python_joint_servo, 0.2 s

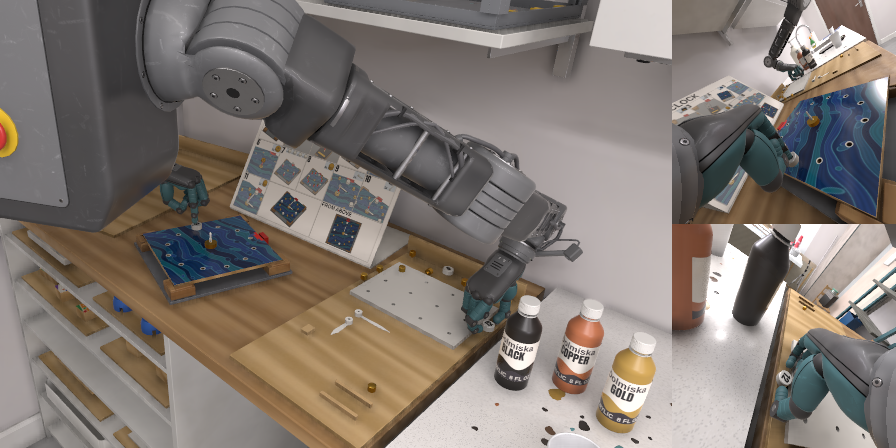R joints 32 54 -41 45 83 -102 -158, 378 -568 912, 0 0 -100, -75 66 0, 20, tips 17 23 106, 17 71 108, 6 44 74, -10 40 66. L joints 52 31 -77 66 124 -49 -88, 540 54 956, 1 -33 -94, 0 94 -33, 0, tips 21 -44 80, 17 -48 124, 7 -44 74, -10 -40 66. Torso joints 622. Base. Camera -503 -438 1522, 88 15 -45, 20 -98 6
right.servo_j([0.562, 0.934, -0.709, 0.789, 1.451, -1.779, -2.761])
right.gripper.move(0.020)
right.move_thumb(0.017, 0.023, 0.106)
right.move_index(0.017, 0.071, 0.108)
right.move_middle(0.006, 0.044, 0.074)
right.move_ring(-0.010, 0.040, 0.066)
left.servo_j([0.899, 0.533, -1.338, 1.149, 2.165, -0.861, -1.534])
left.gripper.move(0.000)
left.move_thumb(0.021, -0.044, 0.080)
left.move_index(0.017, -0.048, 0.124)
left.move_middle(0.007, -0.044, 0.074)
left.move_ring(-0.010, -0.040, 0.066)
torso.move(0.622)
base.move(0.000, 0.000, 0.000)

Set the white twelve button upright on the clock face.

right.servo_j([0.563, 0.931, -0.710, 0.783, 1.449, -1.778, -2.764])
right.gripper.move(0.013)
right.move_thumb(0.018, 0.028, 0.106)
right.move_index(0.018, 0.066, 0.108)
right.move_middle(0.007, 0.043, 0.074)
right.move_ring(-0.010, 0.040, 0.065)
left.move_index(0.017, -0.048, 0.125)
left.move_ring(-0.010, -0.040, 0.067)
